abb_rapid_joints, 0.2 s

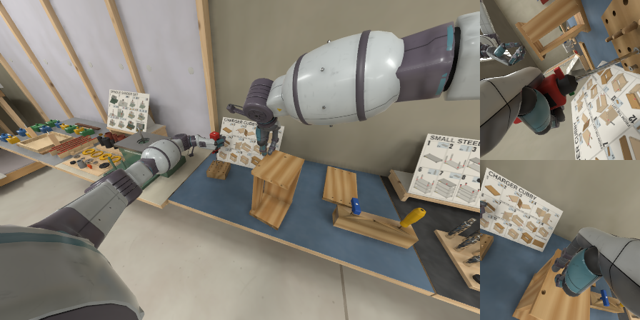R joints 138 1 -111 94 -105 71 -81, 697 251 1106, 1 1 -100, 100 -1 1, 1, tips 18 44 150, 33 65 156, 4 65 155. L joints 63 52 -27 48 -27 72 -2, 862 584 982, 96 -27 -1, 26 96 -12, 0, tips 13 -57 141, 27 -38 131, 8 -44 97. Torso joints 473. Base. Head 33 36. Camera 193 48 1450, 68 44 -59, 54 -84 0
T_ROB_R: MoveAbsJ [138.3,0.8,-110.7,93.8,-105.2,70.7,-81.3], vmax, fine, tool0;
T_ROB_R: g_MoveTo 0.8;
T_ROB_R: Set_thumb [18.3,43.7,150.0];
T_ROB_R: Set_index [33.1,64.9,155.8];
T_ROB_R: Set_middle [4.4,64.9,155.2];
T_ROB_L: MoveAbsJ [62.6,52.5,-26.6,47.7,-27.3,72.4,-2.0], vmax, fine, tool0;
T_ROB_L: g_MoveTo 0.0;
T_ROB_L: Set_thumb [13.2,-56.6,140.5];
T_ROB_L: Set_index [27.4,-38.0,130.9];
T_ROB_L: Set_middle [8.0,-44.1,97.4];
Set_torso [473.1];
Set_base [0.0,0.0,0.0];
Set_head [32.7,36.3];

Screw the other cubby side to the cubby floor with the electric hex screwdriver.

T_ROB_R: MoveAbsJ [138.3,0.7,-110.7,93.7,-105.2,70.7,-81.3], vmax, fine, tool0;
T_ROB_R: g_MoveTo 0.1;
T_ROB_R: Set_thumb [23.4,73.4,138.3];
T_ROB_R: Set_index [30.6,44.5,145.1];
T_ROB_R: Set_middle [6.0,54.7,149.1];
T_ROB_L: MoveAbsJ [62.7,52.4,-26.8,47.3,-27.5,72.4,-1.9], vmax, fine, tool0;
T_ROB_L: Set_thumb [17.4,-74.9,132.8];
T_ROB_L: Set_index [26.8,-34.6,127.8];
T_ROB_L: Set_middle [8.5,-38.5,92.6];
Set_head [32.6,36.3];
